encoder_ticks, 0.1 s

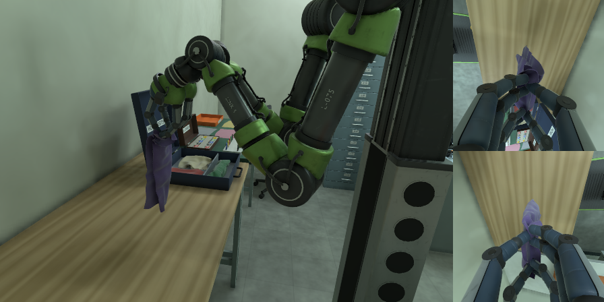R joints -31 10 129 -20 -88 -157, 512 -16 1162, 24 10 -97, -97 0 -24, 0, tips 0 -5 146, 12 9 145, -12 7 147. L joints -24 8 133 -15 -88 -162, 511 66 1162, 24 -10 -97, 97 1 24, 0, tips 0 5 144, 12 -8 143, -12 -4 147. Torso joints 745. Base. Camera 227 762 1356, 14 -94 -31, -99 -16 5
1700,2167,3517,1820,1047,259,0,0,-5,146,12,9,145,-12,7,147,1779,2136,3561,1875,1048,210,0,0,5,144,12,-8,143,-12,-4,147,745,0,0,2048

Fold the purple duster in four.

1701,2166,3526,1825,1033,258,0,0,26,125,12,-13,134,-12,-19,133,1773,2140,3565,1873,1028,211,0,0,-23,125,12,8,135,-12,21,131,745,0,0,2048
